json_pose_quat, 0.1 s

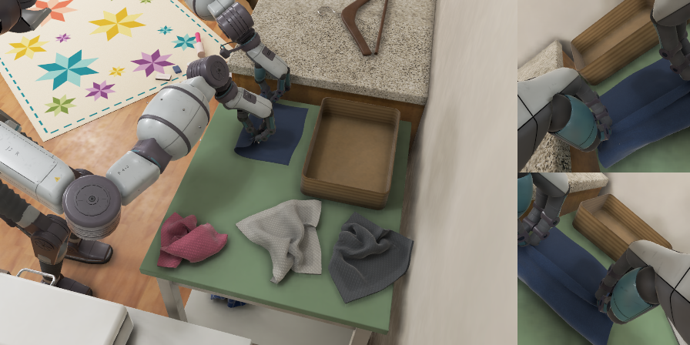R 751 141 56, 0 0 -100, 99 14 0, 0, tips 22 55 150, 30 67 153, 6 67 153. L 758 311 54, -1 0 -100, -100 6 1, 0, tips 22 -53 151, 30 -68 154, 6 -65 152. Camera 1004 -855 1079, -16 63 -76, 97 23 -1
{"right": {"position": [0.751, 0.141, 0.056], "rotation": [0.001, -0.655, -0.755, -0.002], "gripper": 0.000, "thumb": [0.022, 0.055, 0.150], "index": [0.030, 0.067, 0.153], "middle": [0.006, 0.067, 0.153]}, "left": {"position": [0.758, 0.311, 0.054], "rotation": [0.005, 0.687, -0.727, -0.001], "gripper": 0.000, "thumb": [0.022, -0.053, 0.151], "index": [0.030, -0.068, 0.154], "middle": [0.006, -0.065, 0.152]}}

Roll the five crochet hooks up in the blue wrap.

{"right": {"position": [0.755, 0.140, 0.052], "thumb": [0.024, 0.067, 0.145], "index": [0.029, 0.056, 0.149], "middle": [0.007, 0.063, 0.150]}, "left": {"position": [0.761, 0.311, 0.050], "rotation": [0.002, 0.687, -0.727, 0.000], "thumb": [0.024, -0.068, 0.145], "index": [0.029, -0.056, 0.149], "middle": [0.006, -0.063, 0.151]}}
